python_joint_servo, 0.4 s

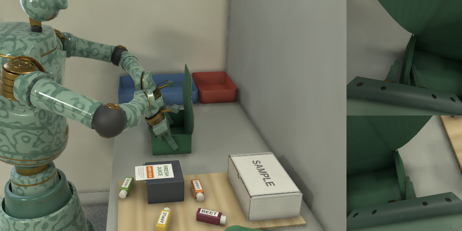R joints 87 34 -96 107 69 -88 108, 564 -130 39, 50 -1 -87, -2 -100 0, 9. L joints 81 28 -89 102 69 -94 106, 569 92 37, 50 -1 -87, -1 -100 0, 29. Torso joints 248. Base. Camera 438 -1324 714, 9 90 -42, 99 -11 -1
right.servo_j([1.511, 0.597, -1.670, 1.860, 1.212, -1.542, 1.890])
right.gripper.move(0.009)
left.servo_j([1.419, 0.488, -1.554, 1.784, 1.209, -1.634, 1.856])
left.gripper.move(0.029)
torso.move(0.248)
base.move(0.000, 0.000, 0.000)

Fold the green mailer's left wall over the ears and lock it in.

right.servo_j([1.511, 0.596, -1.669, 1.858, 1.213, -1.541, 1.888])
right.gripper.move(0.030)
left.servo_j([1.419, 0.487, -1.554, 1.782, 1.210, -1.633, 1.854])
left.gripper.move(0.044)
